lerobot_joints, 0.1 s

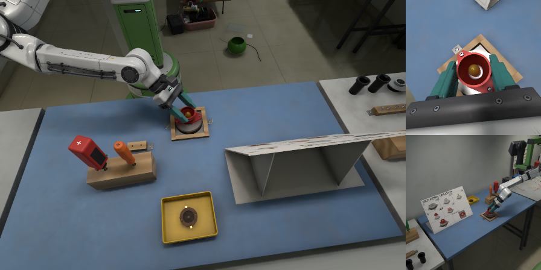R joints 47 66 -118 120 -148 42 35, 674 227 72, 35 59 -73, 86 -52 -1, 55. Torso joints 503. Base. Camera 1116 232 638, -52 6 -85, 12 99 -1
{"j1.pos": 47.4, "j2.pos": 66.0, "j3.pos": -118.0, "j4.pos": 120.0, "j5.pos": -148.1, "j6.pos": 41.6, "j7.pos": 35.0, "grip.pos": 58, "t1.pos": 502.7, "forward.pos": 0.0, "left.pos": 0.0, "turn_left.pos": 0.0}

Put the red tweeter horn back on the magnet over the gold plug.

{"j1.pos": 47.2, "j2.pos": 65.6, "j3.pos": -117.9, "j4.pos": 119.6, "j5.pos": -148.3, "j6.pos": 41.7, "j7.pos": 34.9, "grip.pos": 48, "t1.pos": 502.7, "forward.pos": 0.0, "left.pos": 0.0, "turn_left.pos": 0.0}
